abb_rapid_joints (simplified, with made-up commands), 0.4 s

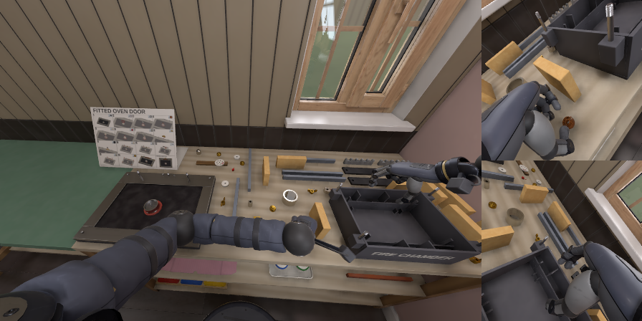R joints 53 81 -49 101 97 -61 -20, 508 -401 185, 0 0 -100, 82 57 0, 63, tips 15 8 124, 23 86 126, 6 86 125, -10 40 66, -21 39 60. L joints 47 1 -83 103 16 -83 77, 387 -182 27, -7 -19 -98, -94 33 0, 17, tips 17 -24 106, 17 -70 108, 6 -44 74, -10 -40 66, -21 -39 60. Torso joints 661. Base. Head 8 42. Camera 133 12 599, 73 11 -67, 14 -99 0
T_ROB_R: MoveAbsJ [53.2,80.9,-48.9,101.0,97.2,-60.6,-19.7], v10, fine, tool0;
T_ROB_R: g_MoveTo 63.0;
T_ROB_R: Set_thumb [14.8,7.7,124.3];
T_ROB_R: Set_index [23.4,85.7,125.5];
T_ROB_R: Set_middle [6.2,85.7,125.3];
T_ROB_R: Set_ring [-10.2,40.1,65.8];
T_ROB_R: Set_little [-21.4,39.4,59.6];
T_ROB_L: MoveAbsJ [47.1,0.6,-83.1,102.5,15.5,-82.7,76.9], v10, fine, tool0;
T_ROB_L: g_MoveTo 17.4;
T_ROB_L: Set_thumb [16.6,-24.1,106.3];
T_ROB_L: Set_index [16.9,-69.5,108.1];
T_ROB_L: Set_middle [6.1,-43.6,74.5];
T_ROB_L: Set_ring [-9.9,-40.1,66.4];
T_ROB_L: Set_little [-21.5,-38.8,59.7];
Set_torso [660.9];
Set_base [0.0,0.0,0.0];
Set_head [8.3,42.1];

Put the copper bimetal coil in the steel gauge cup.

T_ROB_R: MoveAbsJ [53.2,80.9,-48.9,101.0,97.2,-60.5,-19.7], v10, fine, tool0;
T_ROB_R: g_MoveTo 63.3;
T_ROB_R: Set_thumb [14.8,7.3,124.3];
T_ROB_R: Set_middle [6.1,85.9,125.3];
T_ROB_R: Set_ring [-10.2,40.0,65.8];
T_ROB_R: Set_little [-21.1,39.5,59.6];
T_ROB_L: MoveAbsJ [45.7,1.2,-85.3,100.1,13.6,-79.2,78.0], v80, fine, tool0;
T_ROB_L: g_MoveTo 17.6;
T_ROB_L: Set_thumb [16.6,-23.6,106.5];
T_ROB_L: Set_index [16.5,-69.6,108.1];
T_ROB_L: Set_middle [6.0,-43.7,74.2];
T_ROB_L: Set_ring [-9.9,-40.5,66.3];
T_ROB_L: Set_little [-20.9,-38.8,59.0];
